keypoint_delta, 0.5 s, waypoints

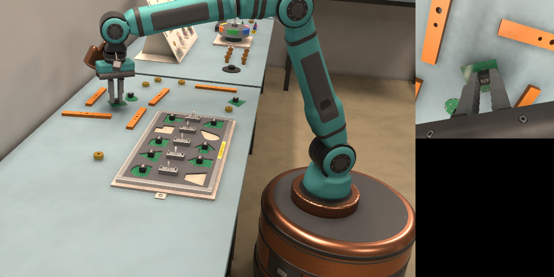R -253 608 1478, 0 100 0, -90 0 -44, 15. Camera 647, 3 44 90, 100 -6 0

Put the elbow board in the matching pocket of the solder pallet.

R615470385479501501522500497
